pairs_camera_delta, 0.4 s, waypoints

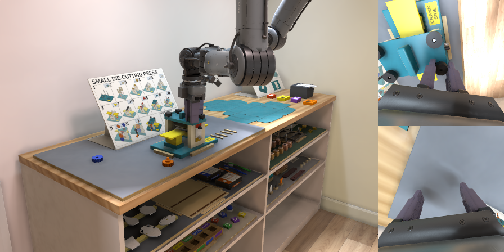R 50 -73 1628, 0 97 25, 3 25 -97, 79. L 10 -27 1205, 0 96 30, 48 26 -84, 26. Base. Camera 1307, 0 -96 -30

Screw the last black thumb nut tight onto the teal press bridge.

R: position x=+0 y=+0 z=+0 | L: position x=+1 y=+0 z=+0 rotation rx=-0.2 ry=+49.1 rz=+15.2 grip=-25 | base forward=+0 left=+0 turn_left=+0.0
